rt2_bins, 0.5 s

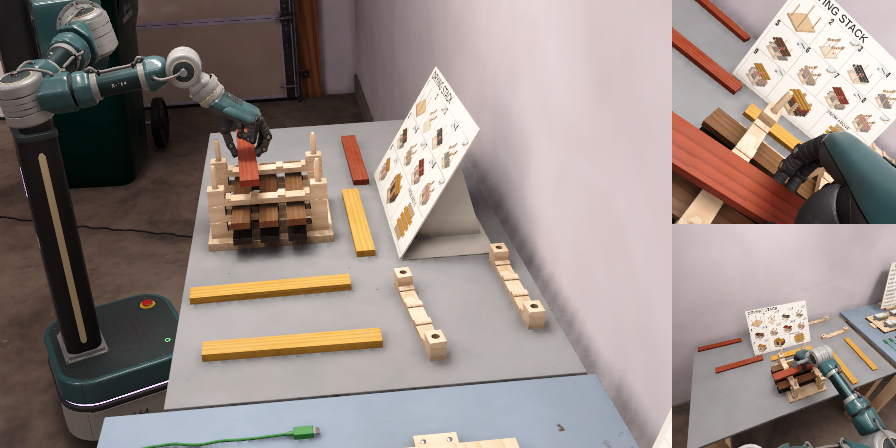R 264 -579 167, 1 1 -100, 94 -33 1, 32, tips 15 24 124, 24 71 125, 6 71 125, -10 42 56, -22 42 51. Base. Camera -264 -2096 796, 39 80 -46, 89 -45 -5

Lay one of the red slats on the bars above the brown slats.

0 113 122 114 129 128 120 210 128 128 128 128 128 128 128 128 128 128 128 128 128 128 128 128 128 128
